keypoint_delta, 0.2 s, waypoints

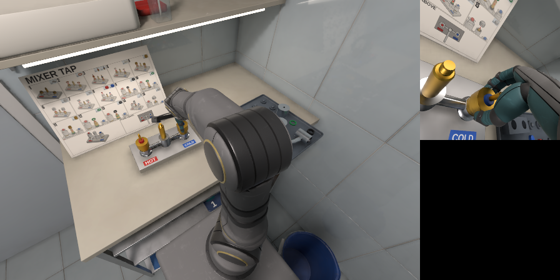R -106 507 501, -1 100 -1, -9 0 100, 36, tips 11 14 104, 20 62 105, 5 62 105. Base. Head -34 50. Camera 591, 0 76 64, 100 0 0

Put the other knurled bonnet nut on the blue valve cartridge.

R500500502483501518525500482t503516497i499491498m500491498 B500500500 E499500
